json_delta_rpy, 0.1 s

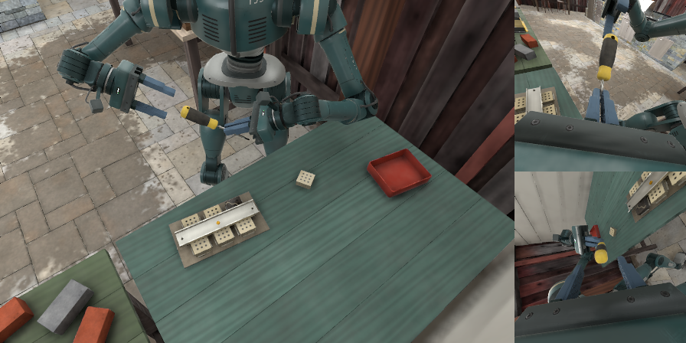R 383 -141 295, 1 89 -45, 17 -45 -88, 62. L 386 12 220, -2 -91 -40, -100 2 0, 4. Base. Camera 964 131 837, -59 -5 -81, -8 100 0

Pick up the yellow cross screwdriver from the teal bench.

{"right": {"position": {"x": 0.4, "y": 11.9, "z": -6.6}, "rotation": {"roll": 0.5, "pitch": 0.1, "yaw": 0.0}}, "left": {"grip": 0.00}}
